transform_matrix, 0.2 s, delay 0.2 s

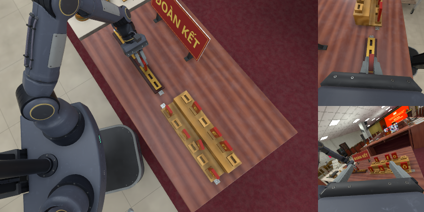R 337 -241 300, 65 75 -7, 68 -62 -39, 110. L 428 362 96, 22 -58 -78, -93 -36 0, 11. Camera 427 -73 894, 3 26 -97, 97 -23 -3
right matrix: 0.335 0.680 0.653 0.337 -0.208 -0.622 0.755 -0.241 0.919 -0.388 -0.067 0.300; gripper: 0.110
left matrix: 0.280 -0.934 0.222 0.428 -0.733 -0.357 -0.578 0.362 0.620 -0.001 -0.785 0.096; gripper: 0.011

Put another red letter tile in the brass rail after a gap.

right matrix: 0.335 0.679 0.653 0.337 -0.207 -0.623 0.755 -0.241 0.919 -0.388 -0.068 0.300
left matrix: 0.281 -0.934 0.223 0.428 -0.734 -0.358 -0.576 0.363 0.618 -0.002 -0.786 0.092; gripper: 0.000
